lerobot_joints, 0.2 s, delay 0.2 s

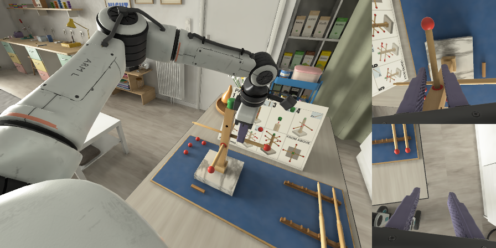R joints 113 70 -88 126 -81 97 -124, 393 -290 343, 24 0 -97, 0 -100 0, 54. L joints 116 33 -123 84 99 -69 152, 589 239 253, 24 10 -96, -93 -26 -26, 30. Torso joints 400. Base. Head 45 36. Camera 132 62 625, 57 57 -59, 71 -71 0
{"right_j1.pos": 112.7, "right_j2.pos": 70.4, "right_j3.pos": -87.7, "right_j4.pos": 126.0, "right_j5.pos": -81.4, "right_j6.pos": 96.6, "right_j7.pos": -123.7, "right_grip.pos": 42, "left_j1.pos": 116.0, "left_j2.pos": 32.7, "left_j3.pos": -123.4, "left_j4.pos": 84.4, "left_j5.pos": 99.4, "left_j6.pos": -69.1, "left_j7.pos": 152.5, "left_grip.pos": 23, "t1.pos": 400.5, "forward.pos": 0.0, "left.pos": 0.0, "turn_left.pos": 0.0, "pan.pos": 45.1, "tilt.pos": 35.9}

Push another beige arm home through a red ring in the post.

{"right_j1.pos": 112.7, "right_j2.pos": 70.3, "right_j3.pos": -87.7, "right_j4.pos": 125.9, "right_j5.pos": -81.4, "right_j6.pos": 96.6, "right_j7.pos": -123.7, "right_grip.pos": 42, "left_j1.pos": 117.0, "left_j2.pos": 30.6, "left_j3.pos": -119.3, "left_j4.pos": 86.5, "left_j5.pos": 105.1, "left_j6.pos": -69.9, "left_j7.pos": 142.2, "left_grip.pos": 23, "t1.pos": 400.2, "forward.pos": -0.1, "left.pos": 0.0, "turn_left.pos": 0.0, "pan.pos": 45.1, "tilt.pos": 36.0}
